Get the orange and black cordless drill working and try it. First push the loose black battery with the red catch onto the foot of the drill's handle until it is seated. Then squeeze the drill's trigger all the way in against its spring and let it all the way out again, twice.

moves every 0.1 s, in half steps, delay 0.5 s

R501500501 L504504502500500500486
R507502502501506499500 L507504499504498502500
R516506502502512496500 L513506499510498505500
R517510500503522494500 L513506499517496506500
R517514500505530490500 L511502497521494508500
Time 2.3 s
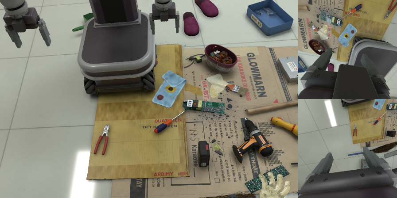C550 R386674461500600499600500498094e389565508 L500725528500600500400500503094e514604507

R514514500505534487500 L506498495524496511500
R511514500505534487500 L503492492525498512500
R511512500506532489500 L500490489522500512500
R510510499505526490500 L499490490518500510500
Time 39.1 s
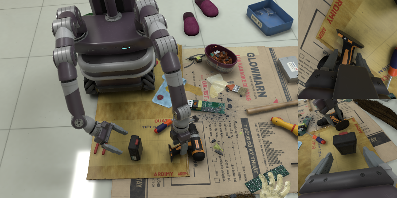C550 R445810439575564484479500402094e396721493 L508827438494598482458514590058e502719491

R541534491 L499514496
R541538491500500500500 L499514496499500499500
R536532491 L500514497
R528526495 L500510497
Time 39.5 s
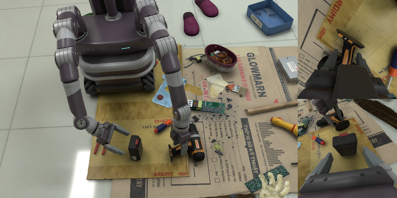C550 R448811439575564484479500402094e398722493 L509827438494598482458514590058e502719491

R517516495 L500506497
R509508497
hold
hold
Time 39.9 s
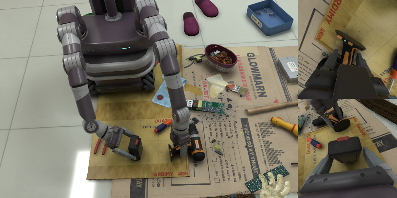C550 R457818437575565485480500402094e403731494 L508830437496598482459515590058e501722491

hold
R500502500500500500460 L500502500500500500460
R500502500500500500460 L500502500500500500460
R500502497500500500460 L501502499500500500460
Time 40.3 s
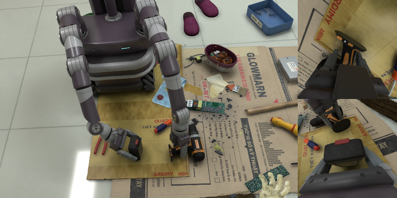C550 R460821437575565484480500402094e405737494 L508830437496598482459515590058e501723491

R500502497500500500490 L501502499500500500490
R501502499500500500490 L501502499500502500490
R500502500500500500490 L501502499500502500490
hold
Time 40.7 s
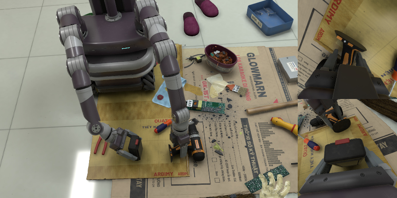C550 R460821437575565484479500402080e405736494 L508830437496598482459515590039e501723491

hold
hold
hold
R503486497494498503500 L501500501498500504500
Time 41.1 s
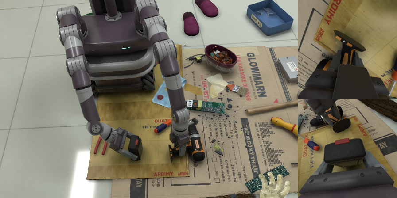C550 R460821437575565484479500402080e405737494 L508830437496598482459515590039e501723491

R506470497487496504500 L503496503500500508500
R514452495477492505500 L503492506501502513500
R519446496470488509500 L503488506501500516500
R526458495466486510500 L503486509501500518500
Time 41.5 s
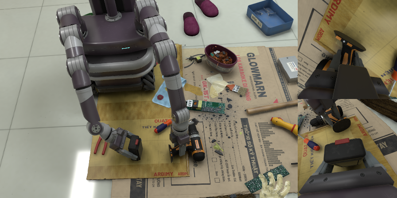C550 R460821437575565484479500402080e405737494 L508830437496598482459515590039e501723491

R528476495466486510500 L501486510502500520500
R530488497466486510500 L501488510501500518500
R531486495464488509500 L501488510501500518500
R530488497464488509500 L503488509502498520500
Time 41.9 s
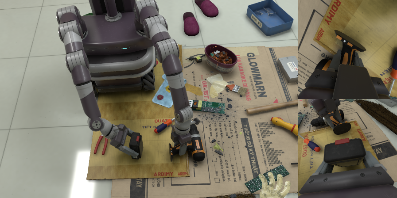C550 R462814436573565480484488402080e407730495 L508829437489598482459512590039e503723491

R528490495464486509500 L503490509502498520500
R528490495464486512500 L504490507499500520500
R526492495464488512500 L504490510501500518500
R523494495464488509500 L504492507502498517500
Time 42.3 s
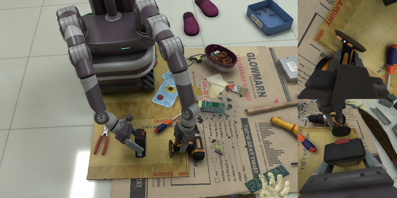C550 R468809436571564470495462407080e411723497 L508826439476595481458507591038e508722493

R520496495464486509500 L501496504503498511500
R518496496464486509500 L501500501501500507500
R517498498463486510500
R514500498464488512500
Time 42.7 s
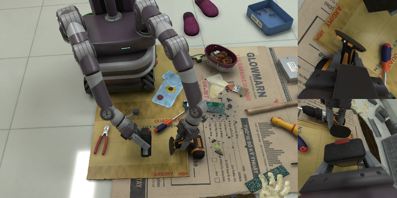C550 R474807435570560461507440420080e416723501 L509823441463591481458502591038e513722494

R511502497466488510500
R510504499464486509500
R509506497463486510500
R509504497463488510500
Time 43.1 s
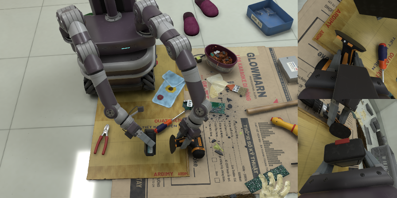C550 R479806434570552452520421443080e418728506 L509822441458589482458499591038e515724496

R509502497466488510500
R510504499466486510500
R511502497466486510500e494520505
R507504499471490508500e496514504
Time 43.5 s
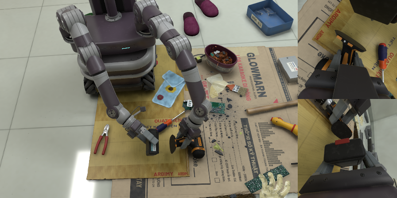C550 R480806434571546447529412464080e418732509 L509822441458589482458499591038e515724496

R504502499480494505500
R503500500 L500502500
hold
R501500499499500499500
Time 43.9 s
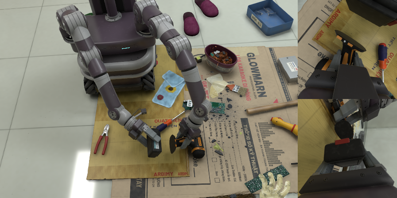C550 R483807433574537443539408491080e417740512 L509822441458589482458499591038e515724495

hold
hold
R514504500
R528508501500502500500
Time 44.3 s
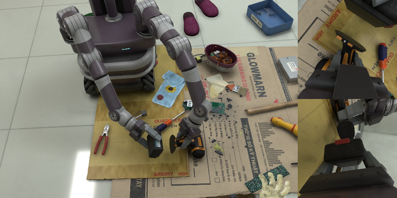C550 R483807433575532442542409503080e417743512 L509822442458589482458499591038e515724496

R541512503500504500500e523504501
R544512503497504500500e527506502 Le496478498
R541512503497504500500
R533510500
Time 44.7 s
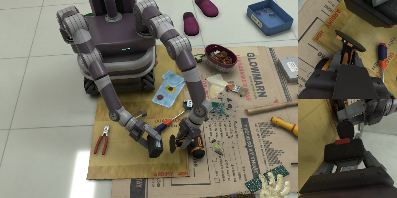C550 R484807433575532442541409504080e417744512 L509822442458589482458499591038e515724496

R524514499
R520510501500500500500
R516508499e509492495
R513504496e507488490 Le493478498
